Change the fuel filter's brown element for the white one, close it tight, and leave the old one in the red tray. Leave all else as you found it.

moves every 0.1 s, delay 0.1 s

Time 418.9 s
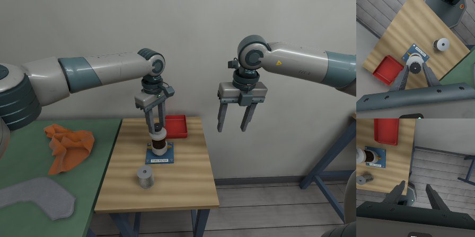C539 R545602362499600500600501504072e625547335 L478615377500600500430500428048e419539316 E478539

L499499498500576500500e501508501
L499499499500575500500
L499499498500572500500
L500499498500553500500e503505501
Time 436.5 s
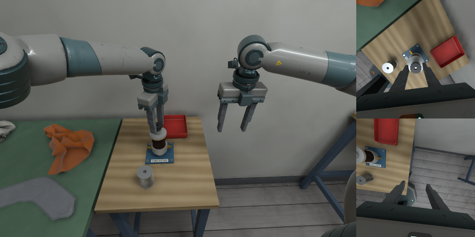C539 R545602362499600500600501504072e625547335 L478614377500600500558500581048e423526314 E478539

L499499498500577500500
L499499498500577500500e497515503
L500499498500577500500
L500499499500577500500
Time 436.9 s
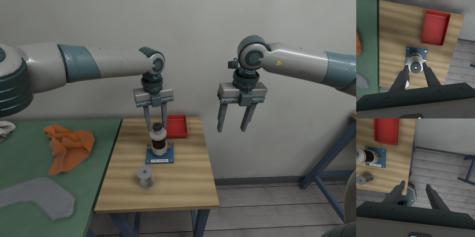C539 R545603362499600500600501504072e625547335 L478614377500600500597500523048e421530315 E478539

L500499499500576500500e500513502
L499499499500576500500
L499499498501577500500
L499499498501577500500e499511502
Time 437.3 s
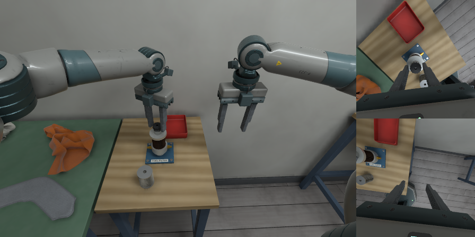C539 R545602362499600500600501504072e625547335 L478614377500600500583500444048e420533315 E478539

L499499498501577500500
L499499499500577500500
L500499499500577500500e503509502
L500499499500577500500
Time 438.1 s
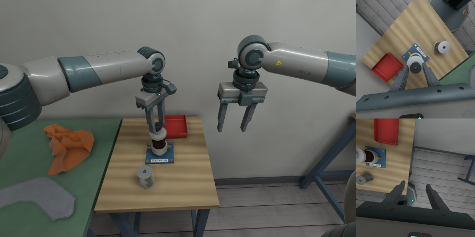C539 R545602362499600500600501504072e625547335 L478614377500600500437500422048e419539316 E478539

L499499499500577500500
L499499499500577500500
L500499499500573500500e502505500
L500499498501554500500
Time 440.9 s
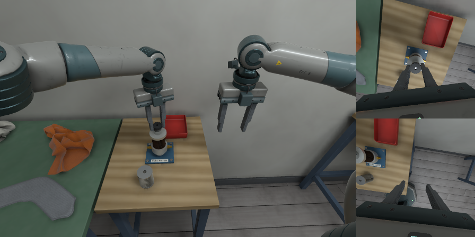C539 R545602362499600500600501504072e625547335 L478614377500600500587500549036e422528314 E478539

L499497498500423500500e511487498
L499496498500423500500
L500496498500423500500e513485497
L500495498500423500500e514486498
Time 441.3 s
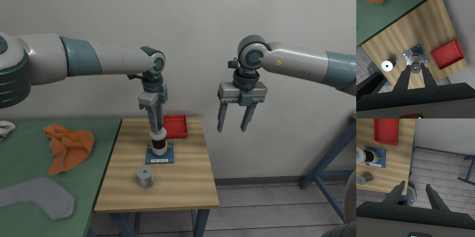C539 R545602362499600500600501504072e625547335 L478613377500600500523500597036e425524314 E478539

L500496498500427500500e514486497
L499497499501446500500
hold
hold
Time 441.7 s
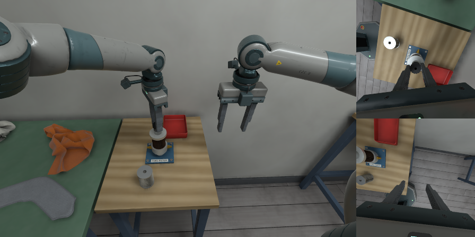C539 R545602362499600500600501504072e625547335 L478613377500600500449500586036e428519313 E478539

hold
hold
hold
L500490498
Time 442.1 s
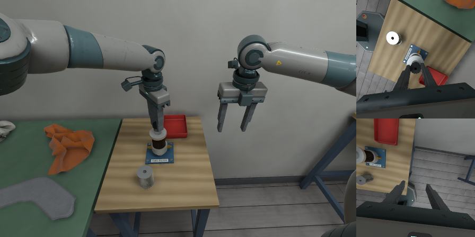C539 R545602362499600500600501504072e625547335 L478612377500600500439500579036e429518312 E478539

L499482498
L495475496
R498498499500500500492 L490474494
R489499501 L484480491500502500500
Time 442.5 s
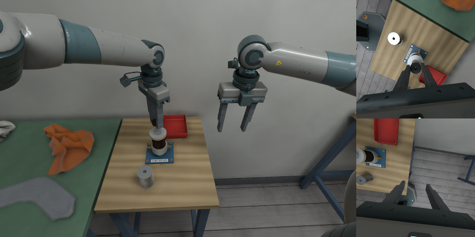C539 R545602362499600500600501504072e625547335 L477608377500600500439499580036e428516311 E478539

R477499503 L478490490499504500500
R460500507 L467501485499507500500
R446501510 L455509481499509500500e460498490
R435502513 L444514476500511499500e449497485
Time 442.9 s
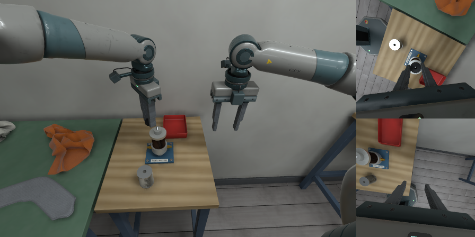C539 R538602364499600500600501504064e620546339 L470605374500600500443500582036e422512309 E478539

R430502513 L438516473500512500500e445498482
R428501513 L436517471500513500500e443501480
R428501513 L436517470500513500500e444504479
R428501514 L435517470499513500500e445507477
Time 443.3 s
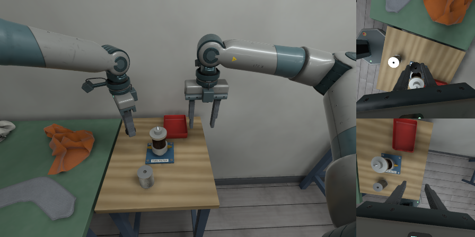C539 R517603369500600499600500504064e603546351 L452610366500600500454500589036e406511304 E478539

R428502514501500500500 L435518470499513500500e447508475
R428501514 L435518470499513500500
R431501513 L435518470500513500500
R440502511e440498512 L435517471500513500500
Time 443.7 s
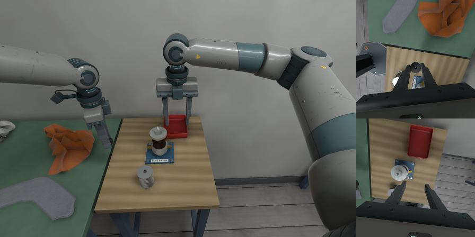C539 R495604374500600500600500504064e581545359 L432616358500600500467500595036e388512296 E478539

R451504508 L436517471500513500500e448520467
R466509505 L438517472500513500500e449526466
R479513503 L442516474500512501500
R490511502 L453516478500510501500
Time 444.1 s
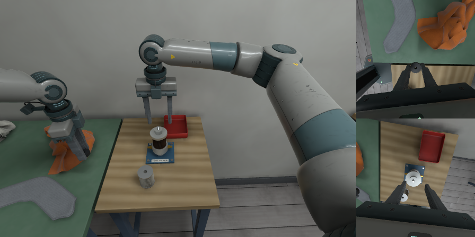C539 R481606377501600500600499504064e565544363 L412622349501600500481500598036e372517285 E478539

R496507501 L465515484500508501500
L478517489e483522490
L487519493e486527495
L493515496
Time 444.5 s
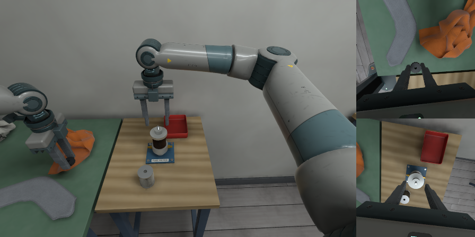C539 R479608377500600500600500504064e563546363 L401627345500600500489500599036e362523278 E478539

R500499499
hold
hold
hold
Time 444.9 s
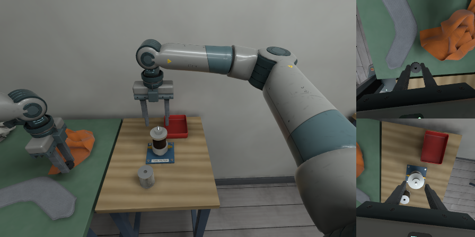C539 R479609377500600500600500504064e563546363 L400630344500600500490500599036e360528277 E478539

hold
hold
R501499499 L501499500
R502499499 L502499500
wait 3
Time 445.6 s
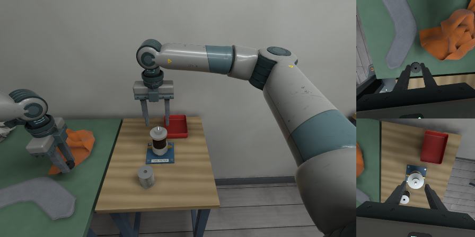C539 R479609377500600500600500504064e563546363 L400630344500600500490500599036e360528277 E478539

hold
R500511499500500500488
R500522499
R501530499
R501530500
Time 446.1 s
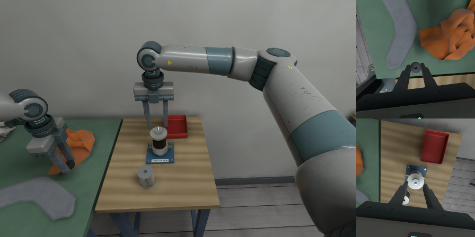C539 R479611377500600500600500504052e563548363 L400630344500600500490500599036e360528277 E478539

R501522500
hold
R500504499
R500501499500500500474
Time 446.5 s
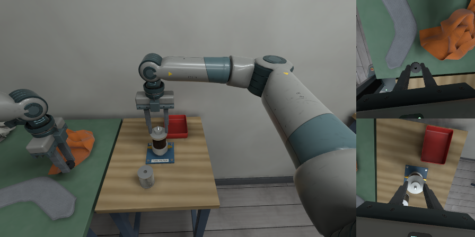C539 R479619377500600500600500504052e563552363 L400630344500600500490500599036e360528277 E478539

hold
R500499499
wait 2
R500499499500500500494
hold
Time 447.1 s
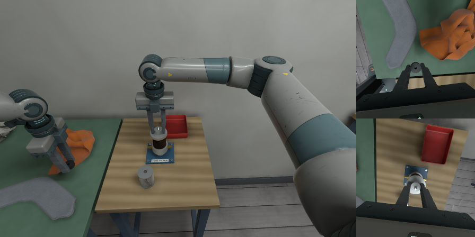C539 R479620378500600500600500504031e563552363 L400630344500600500490500599036e360528277 E478539

hold
R501489499
R501478499
R501464499
R501457498
R506459497
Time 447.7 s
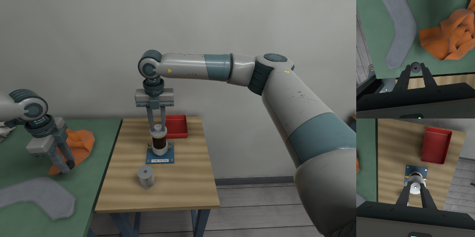C539 R479615377500600500600500504031e563550363 L400630344500600500490500599036e360528277 E478539

R513466496
R523480494
R533494492
R543512490
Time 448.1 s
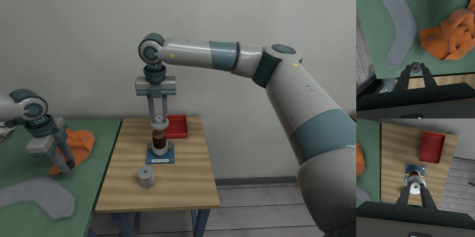C539 R482604377500600500600500504031e566544363 L400630344500600500490500599036e360528277 E478539

R549528488
R550542488e547523490
R548550487e546526489
R546554488e543526487
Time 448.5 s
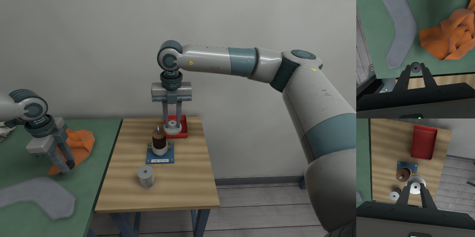C539 R495610374500600500600500504031e579548360 L400630344500600500490500599036e360528277 E478539

R544557488
R538560490
R531562492
R520560494
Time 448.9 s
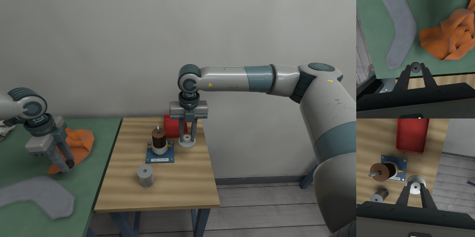C539 R510629370500600500600500504031e595558355 L400629344500600500490500599036e360527277 E478539

R511554496
R504541497
R501528498
R500515499
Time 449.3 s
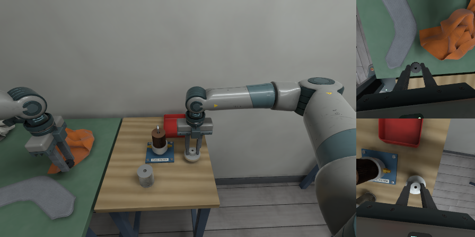C539 R514645369500600500600500504031e596564354 L400629344500600500490500599036e360527277 E478539

R500507499
hold
hold
R500500499500500500531
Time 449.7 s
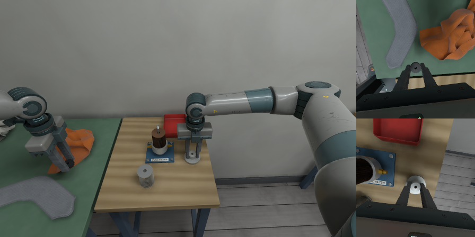C539 R514649370500600500600500504031e596566354 L400629344500600500490500599036e360527277 E478539

hold
hold
hold
R500497499
R500487499
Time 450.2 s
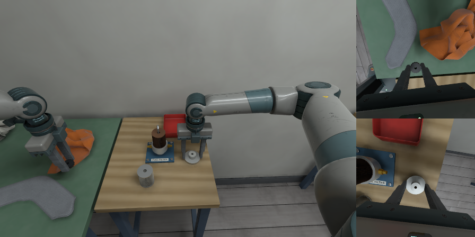C539 R514649369500600500600500504062e596566354 L400629344500600500490500599036e360527277 E478539

R499475499
R495457500
R489444501500500500519
R480435503
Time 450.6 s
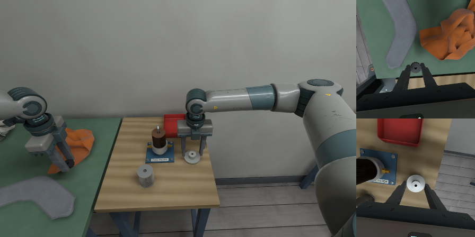C539 R514643370500600500600500504062e597564354 L400629344500600500490500599036e360527277 E478539

R473432505
R467433506e467467514 Le501502502
R464435507e461467514
R460444507e458470513
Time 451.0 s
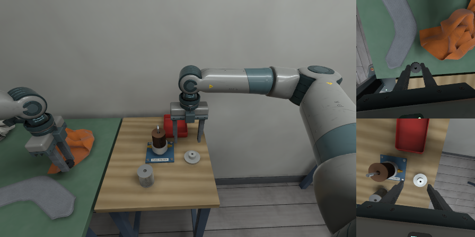C539 R507623371500600500600500504081e591555357 L400629344500600500490500599036e360527277 E478539

R455455508
R451474510
R448490511
R453511510
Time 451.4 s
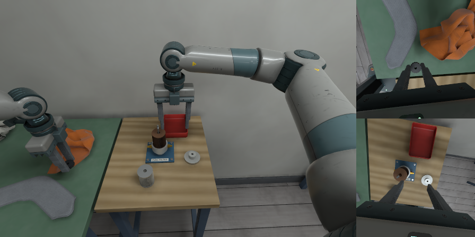C539 R493608374500600500600500504081e577546361 L400629344500600500490500599036e360527277 E478539

R461528508
R474541505 L501499499
R486547502
R495544500
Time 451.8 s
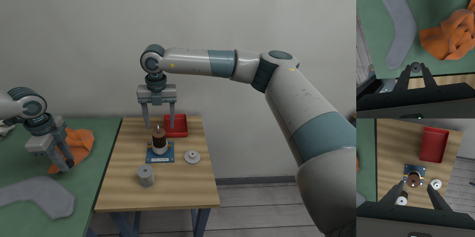C539 R480614377501600499600499504081e564549363 L400629344500600500490500599036e360527277 E478539

R499536499
R500523499
hold
hold
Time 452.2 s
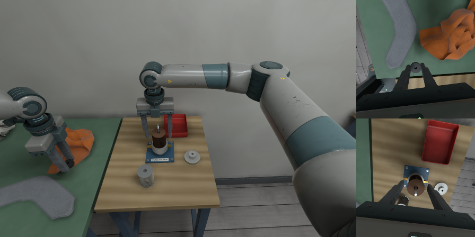C539 R479627377500600500600500504081e563557363 L400629344500600500490500599036e360527277 E478539

R501500499500500500471
hold
hold
hold
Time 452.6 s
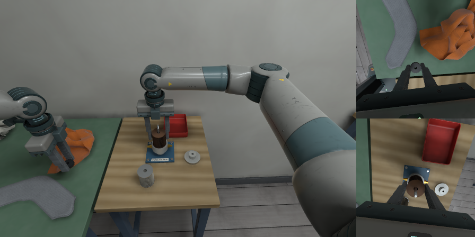C539 R479628377500600500600500504056e563557363 L400629344500600500490500599036e360527277 E478539

hold
R500499499501500500495
hold
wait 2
R500487499
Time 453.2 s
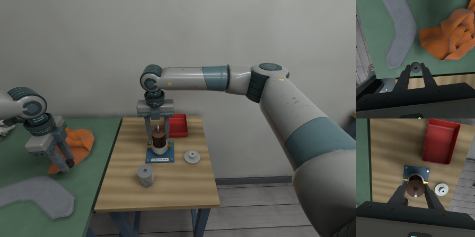C539 R479628377500600500600500504056e563557363 L400629344500600500490500599036e360527277 E478539

R500474499
R500454499
R501439499e497468500
R501431499e497462499
